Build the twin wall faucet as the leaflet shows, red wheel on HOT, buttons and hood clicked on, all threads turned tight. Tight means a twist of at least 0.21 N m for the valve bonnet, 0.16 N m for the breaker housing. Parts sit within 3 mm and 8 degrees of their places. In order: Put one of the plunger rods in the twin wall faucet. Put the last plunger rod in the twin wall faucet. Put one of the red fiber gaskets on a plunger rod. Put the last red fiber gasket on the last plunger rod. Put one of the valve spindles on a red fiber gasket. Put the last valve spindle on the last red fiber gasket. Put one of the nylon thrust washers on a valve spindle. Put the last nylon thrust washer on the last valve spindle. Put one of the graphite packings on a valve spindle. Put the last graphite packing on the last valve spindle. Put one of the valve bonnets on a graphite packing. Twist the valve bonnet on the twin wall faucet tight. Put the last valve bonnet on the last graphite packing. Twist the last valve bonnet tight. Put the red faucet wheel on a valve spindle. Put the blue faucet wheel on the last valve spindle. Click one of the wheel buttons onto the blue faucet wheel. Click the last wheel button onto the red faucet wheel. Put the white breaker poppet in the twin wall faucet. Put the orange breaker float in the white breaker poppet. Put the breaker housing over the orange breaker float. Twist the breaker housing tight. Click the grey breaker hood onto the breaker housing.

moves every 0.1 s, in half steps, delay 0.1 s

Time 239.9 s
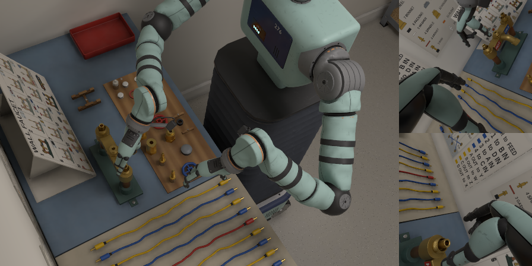C559 R481815411488599501451495413051t513496605i516584606m504537574e497783504 L534803393500600500598500518080t513510603i518411604m503410605e617799382

Rm501498494
Rm500500497
hold
R501496506t500503501i500496501
R502496514t500508501i500491497e490498511
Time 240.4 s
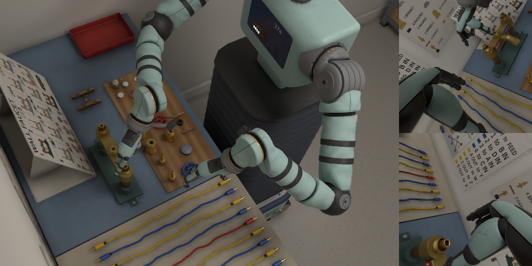C559 R481815411488599501451495413059t513490603i513587605m505536563e497783504 L534803393500600500598500518080t513510603i518411604m503410605e617799382

R502496527498500498500t500510497i500488491
R501498547497500493500t500512491i500491488
R500504567497500491500t500511487i500493488
R499516583496500489500t500507491i499497494
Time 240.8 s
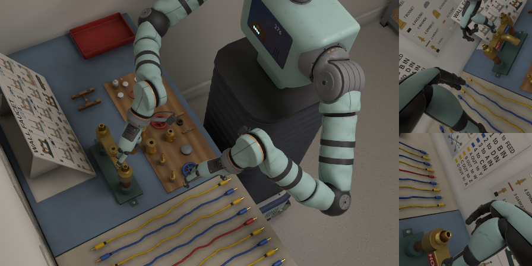C559 R481815416490599500451495413041t513501601i513573598m505536563e494785510 L534803393500600500598500518080t513510603i518411604m503410605e617799382

R501526593494500487500t500505494i500498497
R501534595494500487500t500501500i500499500
R501538595496500487500t500504500i501495499m500500498
R501540593496498485500t500500499i500499500m500500499
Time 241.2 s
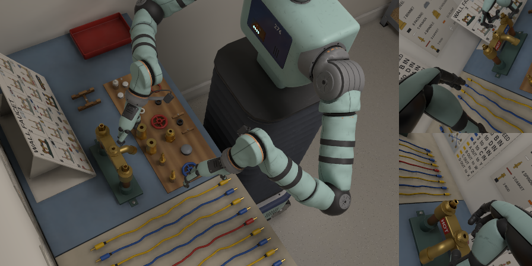C559 R481821435498600496451495413031t513509592i513569592m505536563e491793530 L534803393500600500598500518080t513510603i518411604m503410605e617799382

R500542591496498485500t500501498i500501500m500500501
R502542591496500487500m500500501
R501540593496500487500
R501542593496500487500
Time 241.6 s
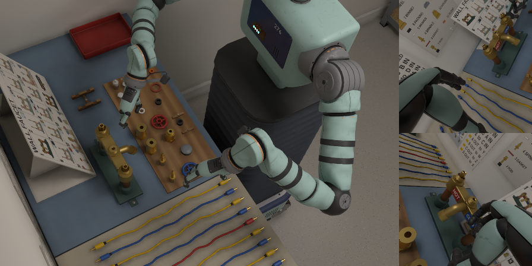C559 R481830455508599492451497413029t513510591i513568592m505536562e493799552 L534803393500600500598500518080t513510603i518411604m503410605e617799382

R502542591494500487500
R502540591494500487500
R500540591496500487500
R500544589496498487500
